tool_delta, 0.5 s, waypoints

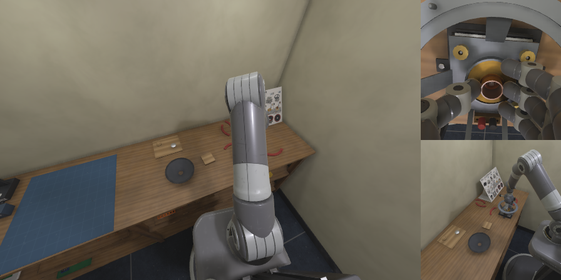R 266 786 568, 2 100 -1, 92 -2 40, 25, tips 0 -24 176, 30 20 178, 0 24 178, -30 21 178. Base. Camera 864, 0 75 66, 100 0 0

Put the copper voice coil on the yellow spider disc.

R500500503500500500485t500502499i500500500m500497499r500500500 B500500500
